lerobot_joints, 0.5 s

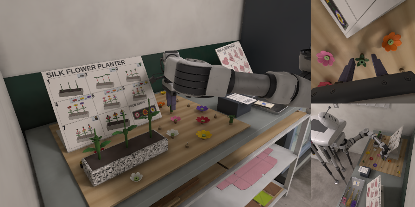R joints -62 99 92 99 81 86 71, 750 111 49, 0 0 -100, 96 -30 0, 44. Torso joints 615. Base. Camera 73 671 443, 75 -52 -40, -58 -81 -4
{"j1.pos": -61.9, "j2.pos": 99.1, "j3.pos": 92.4, "j4.pos": 98.8, "j5.pos": 81.5, "j6.pos": 86.1, "j7.pos": 70.8, "grip.pos": 40, "t1.pos": 615.1, "forward.pos": 0.0, "left.pos": 0.0, "turn_left.pos": 0.0}

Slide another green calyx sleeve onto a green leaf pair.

{"j1.pos": -61.9, "j2.pos": 99.1, "j3.pos": 92.4, "j4.pos": 98.9, "j5.pos": 81.5, "j6.pos": 86.1, "j7.pos": 70.7, "grip.pos": 32, "t1.pos": 615.1, "forward.pos": 0.0, "left.pos": 0.1, "turn_left.pos": 0.0}
